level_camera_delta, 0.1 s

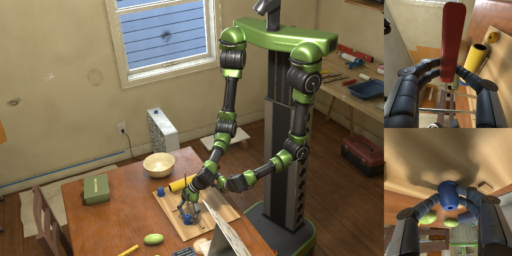R -137 1369 1435, -19 89 -41, 91 0 -41, 28, tips 0 -22 144, 12 23 146, -12 24 146. L -24 1272 1646, -68 -3 73, -2 100 2, 24, tips 0 21 144, 12 -20 146, -12 -20 146. Base. Camera 2166, -4 51 86, 100 8 0

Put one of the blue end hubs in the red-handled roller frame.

R500493499500500500485t500521492i500483495m500481494 L500499500500500500485t500473488i500524490m500524489 B500500500
